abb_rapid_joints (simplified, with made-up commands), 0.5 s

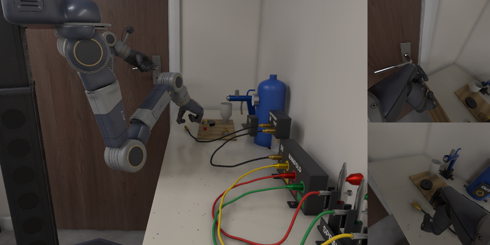R joints 1 18 -31 107 6 -80 39, 468 18 842, -1 37 -93, 100 4 0, 16, tips 17 25 106, 17 69 107, 6 43 74, -10 40 66, -21 40 59. L joints 19 27 19 139 23 -114 42, 413 291 1022, 52 -48 -71, -68 -73 0, 17, tips 17 -24 106, 17 -69 108, 7 -43 74, -10 -40 67, -21 -39 60. Torso joints 522. Base. Camera 9 -975 1179, 39 87 -29, 91 -40 0
T_ROB_R: MoveAbsJ [0.7,18.5,-31.4,106.8,6.3,-80.0,39.4], v10, fine, tool0;
T_ROB_R: g_MoveTo 16.4;
T_ROB_R: Set_thumb [17.3,24.7,106.0];
T_ROB_R: Set_index [17.1,69.0,107.4];
T_ROB_R: Set_middle [6.2,43.3,74.1];
T_ROB_R: Set_ring [-10.3,40.1,66.4];
T_ROB_R: Set_little [-21.1,39.6,59.1];
T_ROB_L: MoveAbsJ [19.4,27.1,18.7,138.8,23.0,-114.4,42.3], v10, fine, tool0;
T_ROB_L: g_MoveTo 17.0;
T_ROB_L: Set_thumb [17.1,-24.4,106.0];
T_ROB_L: Set_index [17.4,-69.5,107.7];
T_ROB_L: Set_middle [6.6,-43.5,74.4];
T_ROB_L: Set_ring [-10.0,-39.8,66.7];
T_ROB_L: Set_little [-21.0,-38.9,59.6];
Set_torso [522.4];
Set_base [0.0,0.0,0.0];

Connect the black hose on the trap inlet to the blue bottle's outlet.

T_ROB_R: MoveAbsJ [1.1,19.7,-34.1,104.9,6.7,-79.4,40.5], v30, fine, tool0;
T_ROB_R: g_MoveTo 16.8;
T_ROB_R: Set_thumb [17.1,24.7,105.9];
T_ROB_R: Set_index [17.1,69.2,107.4];
T_ROB_R: Set_middle [6.2,43.7,73.6];
T_ROB_R: Set_ring [-10.4,40.4,65.6];
T_ROB_R: Set_little [-21.5,39.6,58.6];
T_ROB_L: MoveAbsJ [19.5,27.1,18.8,138.8,23.1,-114.5,42.3], v10, fine, tool0;
T_ROB_L: g_MoveTo 17.3;
T_ROB_L: Set_thumb [17.0,-24.3,106.0];
T_ROB_L: Set_middle [6.6,-43.5,74.5];
T_ROB_L: Set_ring [-10.1,-39.8,66.5];
T_ROB_L: Set_little [-20.7,-38.9,59.7];
Set_base [0.0,-0.1,0.0];
